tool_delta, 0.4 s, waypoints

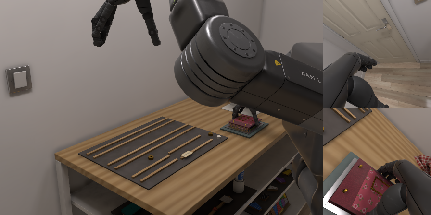R 393 605 1461, 0 100 2, -78 -1 63, 96, tips 14 -13 122, 21 104 125, 4 103 125, -12 103 122, -28 96 106. L -70 115 715, 0 100 0, 100 0 -9, 96, tips 15 12 123, 21 -106 124, 4 -106 125, -13 -107 122, -28 -104 102. Base. Camera 646, 0 35 94, 100 0 0

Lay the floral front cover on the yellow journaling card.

R500500500500500499500t501497499i499504500m500503500r500504500l500502499 L500500500 B500500500
